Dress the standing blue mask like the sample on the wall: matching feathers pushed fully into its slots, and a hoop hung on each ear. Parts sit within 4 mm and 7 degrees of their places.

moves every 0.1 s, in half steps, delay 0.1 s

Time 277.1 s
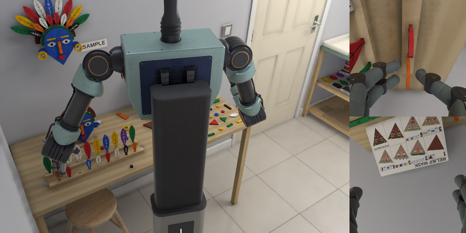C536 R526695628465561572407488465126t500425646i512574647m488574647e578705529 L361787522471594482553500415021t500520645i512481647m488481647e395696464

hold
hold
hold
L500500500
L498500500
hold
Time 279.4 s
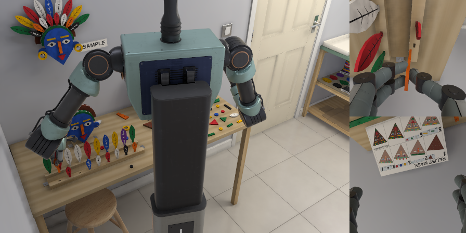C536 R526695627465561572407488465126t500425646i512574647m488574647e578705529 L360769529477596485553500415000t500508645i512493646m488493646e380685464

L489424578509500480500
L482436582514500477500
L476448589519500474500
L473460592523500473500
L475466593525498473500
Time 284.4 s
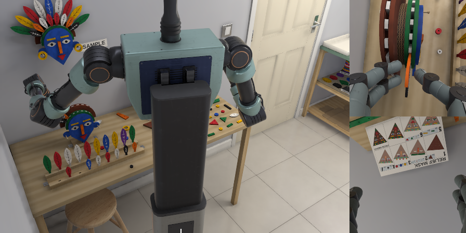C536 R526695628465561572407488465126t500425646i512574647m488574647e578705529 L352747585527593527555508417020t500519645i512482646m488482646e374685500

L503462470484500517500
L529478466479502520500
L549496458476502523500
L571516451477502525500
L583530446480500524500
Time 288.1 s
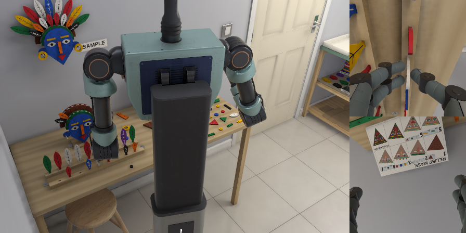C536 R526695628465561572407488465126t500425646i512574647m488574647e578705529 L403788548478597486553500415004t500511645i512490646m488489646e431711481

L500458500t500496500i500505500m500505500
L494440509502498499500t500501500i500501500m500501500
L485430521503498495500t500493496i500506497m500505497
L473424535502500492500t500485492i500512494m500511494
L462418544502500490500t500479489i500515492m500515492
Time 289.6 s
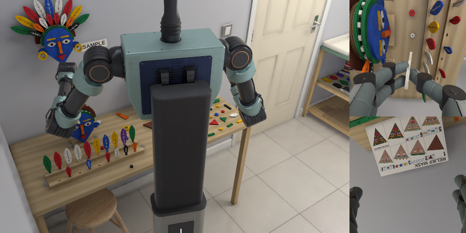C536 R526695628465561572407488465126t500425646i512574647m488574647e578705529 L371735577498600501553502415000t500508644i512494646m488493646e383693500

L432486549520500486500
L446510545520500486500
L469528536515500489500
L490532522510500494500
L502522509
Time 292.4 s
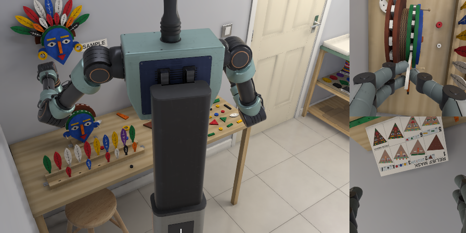C536 R526695628465561572407488465126t500425646i512574647m488574647e578705529 L359741590510598517554509416000t500508644i512494646m488493646e380690506

L502498499
hold
L502500499
L506508501
L510520502502500500500
L512522503
L510516502
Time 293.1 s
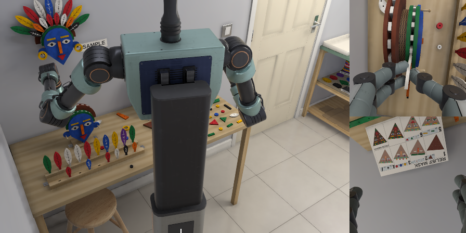C536 R526695628465561572407488465126t500425646i512574647m488574647e578705529 L360744591510598517554509416000t500508644i512494646m488493646e382692506

L506508501
hold
hold
hold
L502500499t500486493i500512495m500511495
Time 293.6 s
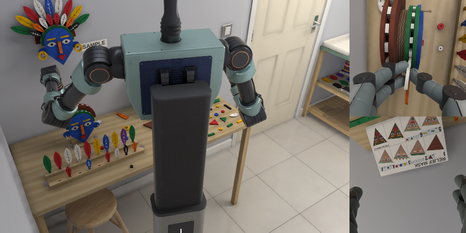C536 R526695627465561572407488465126t500425646i512574647m488574647e578705529 L361745591510598518554510416000t500508644i512494646m488493646e383692507

Lt500495498i500504498m500504498
Lt500501500i500499500m500499500
L501498496t500502500i500498500m500498500
Lt500503500i500497500m500497500
L499494498t500504500i500496500m500496500
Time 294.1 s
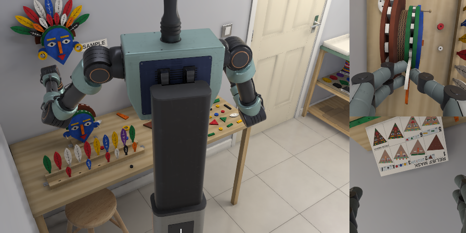C536 R526695628465561572407488465126t500425646i512574647m488574647e578705529 L361745591510598518554509416003t500511644i512491646m488490646e383692506

L494476492t500510500i500490500m500491500
L486458482t500508500
L484452465495500505500t500505501
L487458445490500508500t500502501
L498480425487500513500
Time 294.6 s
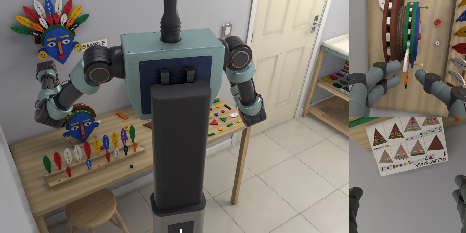C536 R526695628465561572407488465126t500425646i512574647m488574647e578705529 L357736585507599514554508416021t500520645i512481646m488482646e377688500

L511508412484500517500
L520530408482500516500
L526544412484500515500
L527554416484500515500
L529558416485500513500
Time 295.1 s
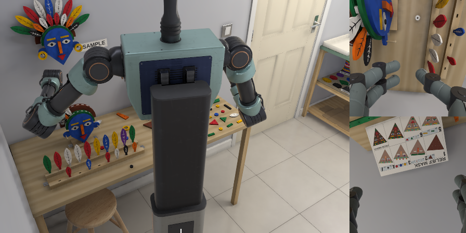C536 R526695627465561572407488465126t500425646i512574647m488574647e578705529 L361743564494600501553504415022t500520645i512481646m488481646e375686486

L530562419487500511500
L528562420489500510500
L528566420491500510500
L525568422491500510500
L522572427492500508500
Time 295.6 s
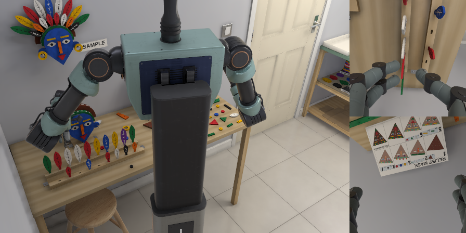C536 R526695627465561572407488465126t500425646i512574647m488574647e578705529 L368763540483598490553500415022t500520645i512481646m488481646e385691468

L518576434494500507500
L513584446497500505500
L507584461499500506500
L505570479
L504550493
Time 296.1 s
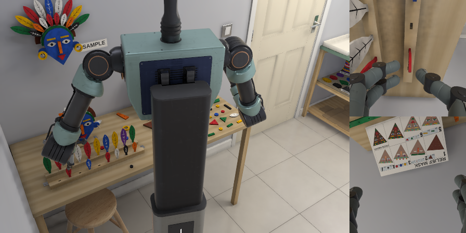C536 R526695628465561572407488465126t500425646i512574647m488574647e578705529 L371784528478597486553500415022t500520645i512481646m488481646e398698463

L502524500500500500500
L500508498
hold
hold
hold
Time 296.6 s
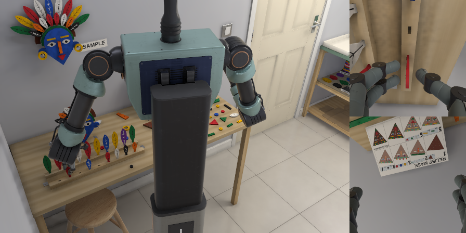C536 R526695628465561572407488465126t500425646i512574647m488574647e578705529 L371787528478597486553500415022t500520645i512481646m488481646e400699465

hold
L500498500
hold
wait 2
L499500498t500495500i500504500m500504500
hold
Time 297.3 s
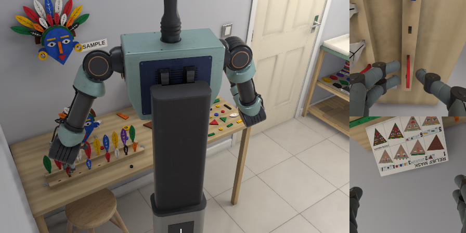C536 R526695628465561572407488465126t500425646i512574647m488574647e578705529 L371787528478597486553500415020t500519645i512482646m488482646e400699465

L500500498t500495500i500504500
Lt500495500i500504500m500504500
Lt500495500i500504500m500504500
Lt500495500i500504500m500504500
Lt500495500i500504500m500504500
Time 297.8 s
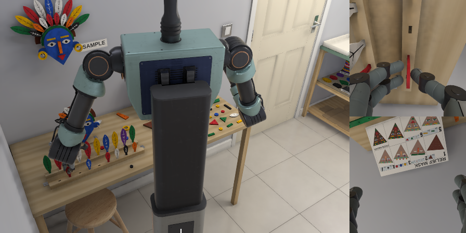C536 R526695628465561572407488465126t500425646i512574647m488574647e578705529 L371788528478597486553500415006t500511645i512488646m488488646e400699465

L500496498t500495500i500504500m500504500
L500478498t500495500i500504500m500504500
L502456500t500499500i500501500m500499500
L503438513t500492496i500506498m500505498
L502426527500500498500t500485491i500512494m500512494
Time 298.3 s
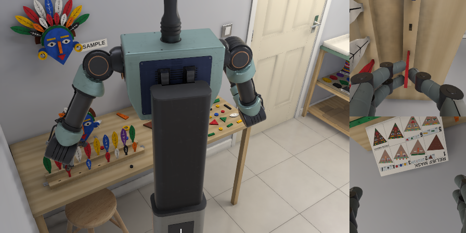C536 R526695628465561572407488465126t500425646i512574647m488574647e578705529 L371782529478597486553500415002t500508646i512490647m488489647e398698464

L501418546t500480488i500516492m500517492
L501418556503500497500
L499416565505500497500
L496416567505500497500
L496418569505502497500
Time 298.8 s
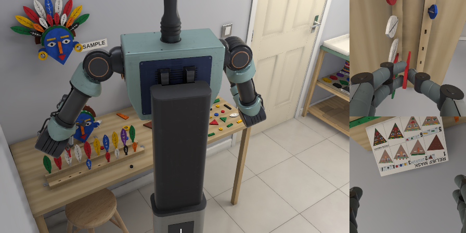C536 R526695628465561572407488465126t500425646i512574647m488574647e578705529 L371761543480597489553501415000t500506645i512491646m488491646e389694469

L494420568505502497500
L493424570507500496500
L490424574509500496500
L490432576509500498500
L490436584509502498500
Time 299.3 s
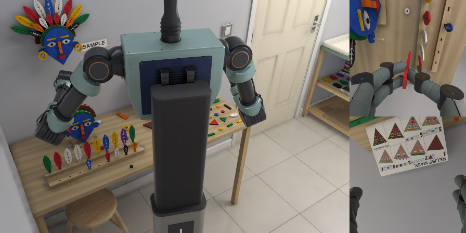C536 R526695628465561572407488465126t500425646i512574647m488574647e578705529 L368739565483599496552506415000t500506645i512491646m488491646e383694488

L491448588507502498500
L491458595507500498500
L495480598507500498500
L498502592
L502518566
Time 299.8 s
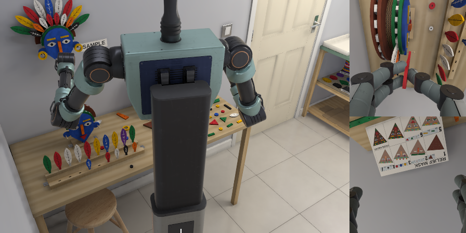C536 R526695628466561572407488465126t500425646i512574647m488574647e578705529 L366731590486599501552508415000t500506645i512491646m488491646e392696515

L505526538
L505518514
L502506500
hold
hold
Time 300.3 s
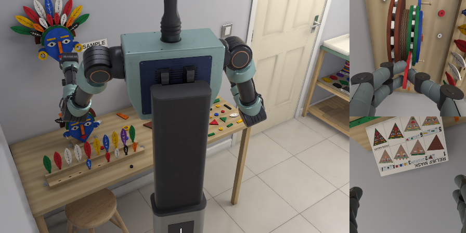C536 R526695627465561572407488465126t500425646i512574647m488574647e578705529 L367735595486599502552509415000t500506645i512491646m488491646e396696520

hold
hold
L501502496
L502504492
L502504492
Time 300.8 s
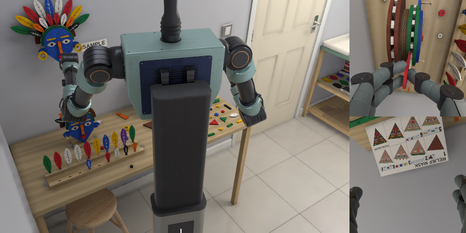C536 R526695628465561572407488465126t500425646i512574647m488574647e578705529 L367736595486599502552509415000t500506645i512491646m488491646e396696519

L501504496
L502504499
L502504499
L502504499
L502506499
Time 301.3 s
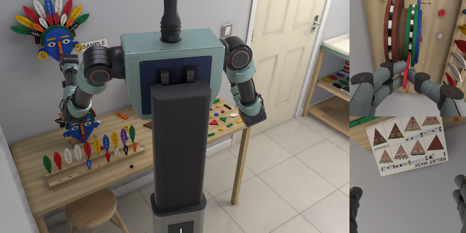C536 R526695628465561572407488465126t500425646i512574647m488574647e578705529 L367737595486599502552509415000t500506645i512491646m488491646e396697519

hold
L500500498
Lt500482490i500516492
hold
L500500498
L502510499
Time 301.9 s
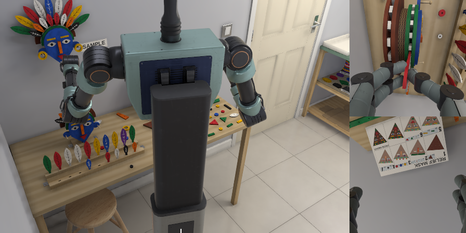C536 R526695628465561572407488465126t500425646i512574647m488574647e578705529 L367738595486599502552509415000t500506645i512491646m488491646e396697519

L504522499
L504524499
L504518499
L502510499
hold
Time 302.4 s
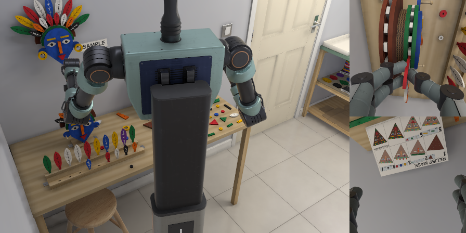C536 R526695628465561572407488465126t500425646i512574647m488574647e578705529 L368743595485599502552509415000t500506645i512491646m488491646e398698519

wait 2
Lt500487494i500512495m500513495
L500500498t500495498i500504498m500504498
Lt500501500i500499500m500499500
L500498498t500502500i500498500m500498500
Lt500503500i500497500m500497500
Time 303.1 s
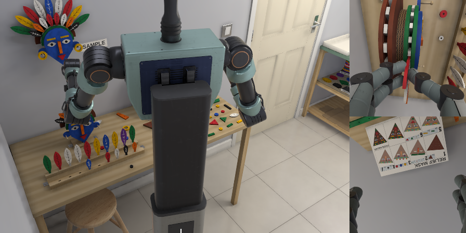C536 R526695628465561572407488465126t500425646i512574647m488574647e578705529 L368743595485599502552509415002t500508645i512489646m488489646e398698519

L499494496t500504500i500496500m500496500
L499476494t500512500i500491500m500491500
L502458490t500510500i500494500m500494500
L515452481
L530464468
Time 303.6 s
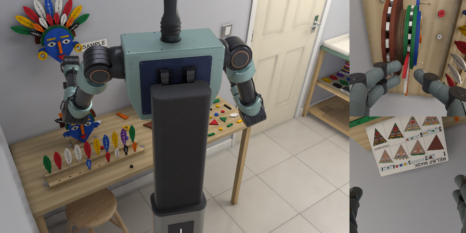C536 R526695628465561572407488465126t500425646i512574647m488574647e578705529 L369736593485599502552509415020t500519645i512482646m488481646e396698517

L548488454i500499500
L563516443
L566540440498500500500
L566552440496500499500
L561558443496498499500
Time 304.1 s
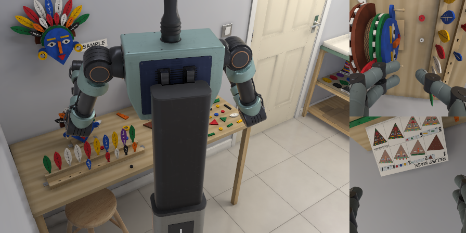C536 R526695627465561572407488465126t500425646i512574647m488574647e578705529 L384741580485599501552509415021t500520645i512481646m488481646e404705503

L563564443496498501500
L561566445494500501500
L563568445494500499500
L560568447494500499500
L558568448494500501500
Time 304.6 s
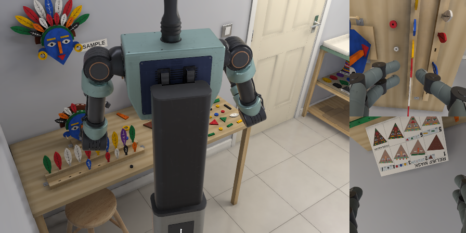C536 R526695628465561572407488465126t500425646i512574647m488574647e578705529 L401759565486599496552504415021t500520645i512481646m488481646e423711490

L555572452494498501500
L552576455494498501500
L541580465
L531582473498500500500
L516568485
